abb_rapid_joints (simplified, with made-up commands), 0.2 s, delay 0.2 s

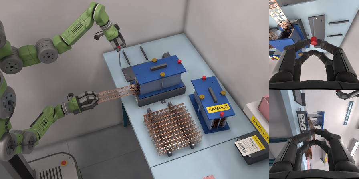R joints -63 -33 56 42 49 81 -83, 451 43 88, 100 1 10, -10 0 100, 0, tips 19 -3 145, 18 7 145, -18 7 144, -18 -3 144. L joints 4 9 67 49 142 125 35, 654 211 251, 41 -7 -91, 17 99 0, 12, tips 19 13 146, 18 -15 146, -18 -6 146, -18 4 146. Torso joints 784. Base. Camera 354 -950 1278, 20 62 -76, 94 -33 -3
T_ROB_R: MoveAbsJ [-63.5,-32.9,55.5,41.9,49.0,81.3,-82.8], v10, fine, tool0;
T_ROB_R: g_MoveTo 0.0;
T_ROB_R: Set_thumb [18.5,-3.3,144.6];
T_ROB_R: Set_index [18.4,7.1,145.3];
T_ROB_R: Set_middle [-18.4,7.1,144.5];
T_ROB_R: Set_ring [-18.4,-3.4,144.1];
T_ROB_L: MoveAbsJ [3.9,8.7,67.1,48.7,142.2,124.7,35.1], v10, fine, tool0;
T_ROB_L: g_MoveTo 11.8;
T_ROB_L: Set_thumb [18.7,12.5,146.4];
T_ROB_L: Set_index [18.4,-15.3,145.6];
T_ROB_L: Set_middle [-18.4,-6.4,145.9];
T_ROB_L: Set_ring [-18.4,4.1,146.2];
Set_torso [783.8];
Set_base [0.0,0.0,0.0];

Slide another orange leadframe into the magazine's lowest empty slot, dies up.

T_ROB_R: MoveAbsJ [-58.4,-29.7,54.2,40.4,48.4,75.7,-79.7], v150, fine, tool0;
T_ROB_R: Set_thumb [18.5,23.1,126.5];
T_ROB_R: Set_index [18.4,-33.1,114.1];
T_ROB_R: Set_middle [-18.4,-30.0,117.4];
T_ROB_R: Set_ring [-18.4,33.3,115.6];
T_ROB_L: g_MoveTo 0.0;
T_ROB_L: Set_thumb [18.7,-0.2,140.6];
T_ROB_L: Set_index [17.4,3.7,137.6];
T_ROB_L: Set_middle [-18.4,12.0,136.5];
T_ROB_L: Set_ring [-18.4,-15.2,135.6];
Set_base [0.1,0.0,0.0];
